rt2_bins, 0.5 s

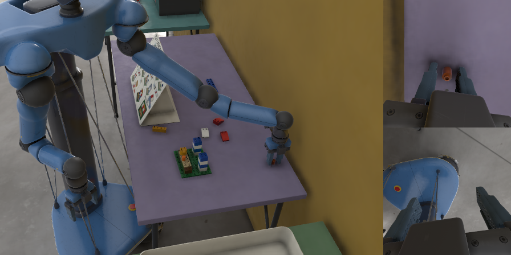R 229 -231 749, 0 0 -100, 0 -100 0, 94. L 670 442 778, 0 0 -100, -61 -79 0, 33. Base. Camera 1092 -748 1969, -45 62 -65, 79 62 4

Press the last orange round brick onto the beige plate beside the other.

0 128 128 128 128 128 128 0 128 129 128 128 128 128 254 128 128 128
